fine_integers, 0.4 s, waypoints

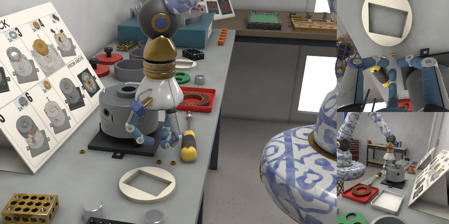R 436 97 46, 1 1 -100, 78 -63 0, 20, tips 0 -18 132, 16 9 133, -16 9 132. Base. Camera 264 733 426, 21 -88 -42, -97 -24 0
43618,9729,4613,-28304,-13539,-139,1974,0,-1782,13242,1553,881,13255,-1564,881,13250,0,0,0

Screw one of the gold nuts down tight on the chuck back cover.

43694,9814,141,-27686,-14758,-125,2059,0,-1848,13246,1619,885,13256,-1641,898,13248,-1,6,4
